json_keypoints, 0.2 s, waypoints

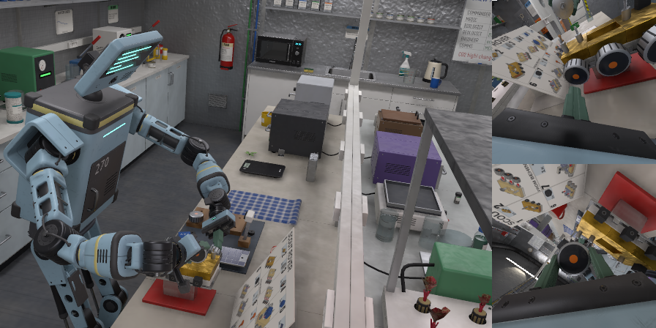R 544 -383 228, 21 88 -43, -68 -18 -71, 54. L 551 -156 116, 24 -92 -32, -77 2 -64, 0. Base. Camera 846 -1487 953, -16 92 -37, 98 20 9
{"right": {"points": [518.4, -488.7, 279.8, 569.3, -376.6, 254.8, 519.0, -390.1, 202.1]}, "left": {"points": [521.7, -46.5, 154.5, 542.9, -156.2, 109.7, 558.3, -156.6, 122.4]}, "base": [0.0, 0.0, 0.000]}

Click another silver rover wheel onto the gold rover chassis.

{"right": {"points": [515.2, -524.6, 233.0, 567.2, -414.3, 209.6, 520.4, -420.0, 166.1]}, "left": {"points": [522.8, -60.3, 154.1, 543.8, -170.1, 109.4, 559.3, -170.5, 122.1]}}
